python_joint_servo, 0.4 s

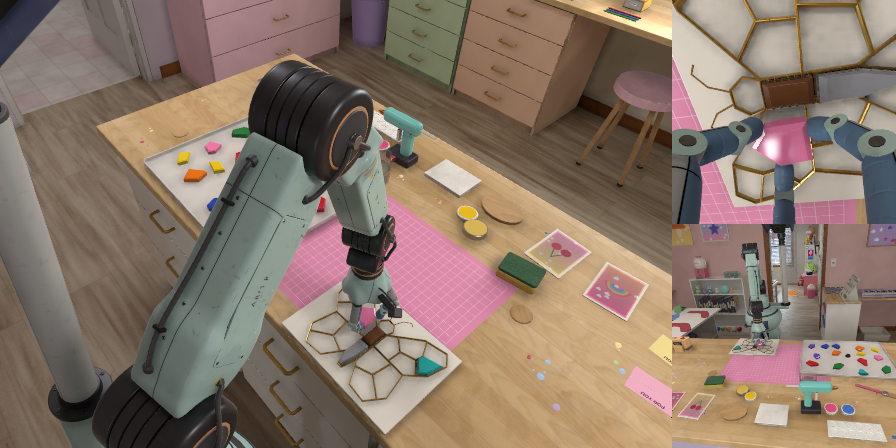R joints -13 30 120 -11 20 -118, 395 87 48, 4 -3 -100, -78 63 -5, 41, tips 0 -28 146, 25 15 146, -25 15 146. Torso joints 270. Base. Camera -42 -287 891, 48 52 -71, 75 -66 2
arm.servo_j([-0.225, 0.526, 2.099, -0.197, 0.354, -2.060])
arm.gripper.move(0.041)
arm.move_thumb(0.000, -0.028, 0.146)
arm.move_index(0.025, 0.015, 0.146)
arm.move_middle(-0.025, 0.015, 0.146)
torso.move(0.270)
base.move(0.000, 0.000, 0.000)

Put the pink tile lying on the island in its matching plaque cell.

arm.servo_j([-0.208, 0.542, 2.084, -0.119, 0.361, -2.130])
arm.gripper.move(0.026)
arm.move_thumb(0.000, -0.019, 0.143)
arm.move_index(0.014, 0.008, 0.142)
arm.move_middle(-0.015, 0.009, 0.143)
